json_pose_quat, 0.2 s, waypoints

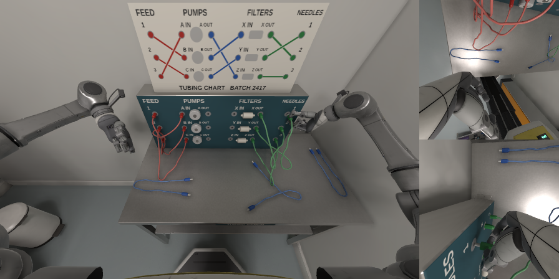R 678 -384 267, 55 80 -24, -5 -26 -97, 3, tips 17 37 122, 19 63 124, 7 48 68, -11 47 59. L 446 272 330, -77 -64 1, 0 1 100, 17, tips 16 -27 122, 17 -74 123, 7 -47 80, -11 -44 72. Base. Head 0 46. Camera 137 0 685, 69 0 -72, 0 -100 0
{"right": {"position": [0.678, -0.384, 0.267], "rotation": [0.579, -0.764, 0.193, -0.212], "gripper": 0.003, "thumb": [0.017, 0.037, 0.122], "index": [0.019, 0.063, 0.124], "middle": [0.007, 0.048, 0.068], "ring": [-0.011, 0.047, 0.059]}, "left": {"position": [0.446, 0.272, 0.330], "rotation": [0.642, 0.638, -0.300, -0.300], "gripper": 0.017, "thumb": [0.016, -0.027, 0.122], "index": [0.017, -0.074, 0.123], "middle": [0.007, -0.047, 0.080], "ring": [-0.011, -0.044, 0.072]}, "base": [0.000, 0.000, 0.000], "head": [0.001, 0.802]}

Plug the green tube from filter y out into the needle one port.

{"right": {"position": [0.686, -0.383, 0.268], "rotation": [0.578, -0.765, 0.193, -0.208], "gripper": 0.000, "thumb": [0.019, 0.049, 0.118], "index": [0.021, 0.051, 0.117]}, "left": {"position": [0.445, 0.272, 0.330], "rotation": [0.643, 0.638, -0.301, -0.300], "thumb": [0.015, -0.027, 0.122], "ring": [-0.011, -0.044, 0.071]}}
